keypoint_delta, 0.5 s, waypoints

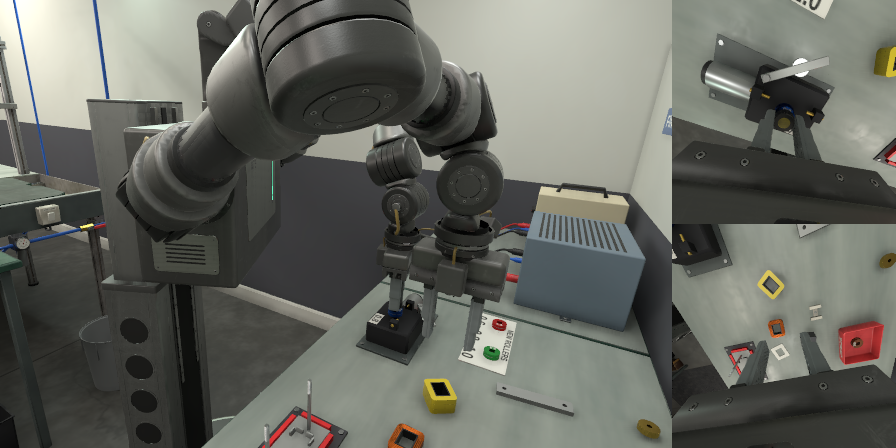R 163 288 442, 0 100 0, 87 0 -50, 44. L 138 380 695, 0 100 0, -34 0 -94, 26. Base. Camera 466, 1 30 95, 100 -4 0

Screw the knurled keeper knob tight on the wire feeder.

R500500500500500500500500500 L500500500497500486505500515 B500500500
